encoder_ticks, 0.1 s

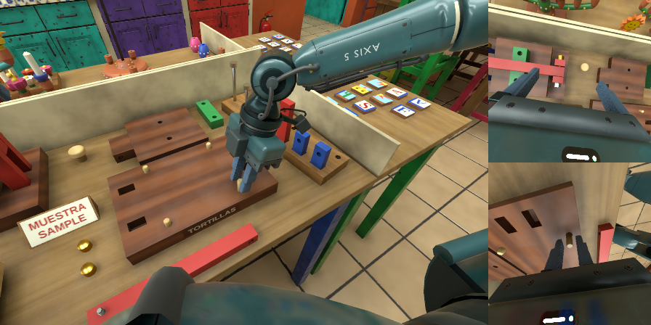R joints 118 38 -123 115 -64 56 138, 389 -98 66, -6 26 -96, -97 -25 -1, 24. L joints 130 58 -114 103 -92 77 -126, 531 316 230, 51 9 -86, 18 -98 0, 110. Torso joints 244. Base. Head -16 46. Camera 107 -23 414, 67 -20 -71, -28 -96 0
3395,2481,654,3360,1318,2686,3623,24,3532,2709,748,3225,996,2925,613,110,244,0,0,2048,1864,2566

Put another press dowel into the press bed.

3403,2479,662,3360,1328,2695,3625,24,3532,2709,747,3226,996,2925,613,110,245,0,0,2048,1864,2566
